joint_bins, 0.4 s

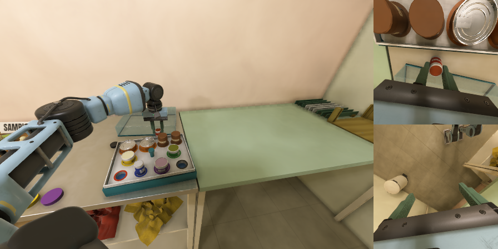R joints 38 126 25 112 136 -101 33, 340 -369 337, 0 0 -100, 0 100 0, 110. L joints 123 47 -93 58 92 -90 45, 629 450 54, 0 0 -100, -56 83 0, 31. Torso joints 345. Base. Head 30 32. Camera 213 44 447, 74 42 -53, 49 -87 0

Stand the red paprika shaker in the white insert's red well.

128 128 128 128 128 128 128 255 136 130 132 132 128 117 130 65 128 128 128 128 128 128
